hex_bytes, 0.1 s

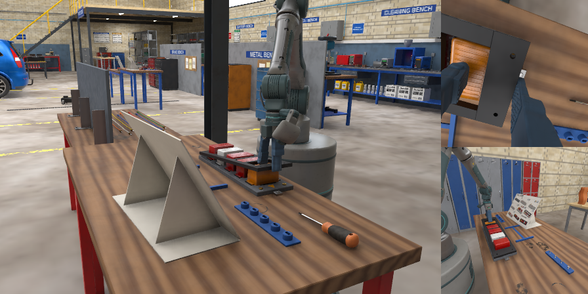R 176 356 1110, 3 100 -8, 45 -8 -89, 64. Base. Camera 1301, 0 25 97, 100 -1 0

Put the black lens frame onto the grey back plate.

80080080080080080003A800800800
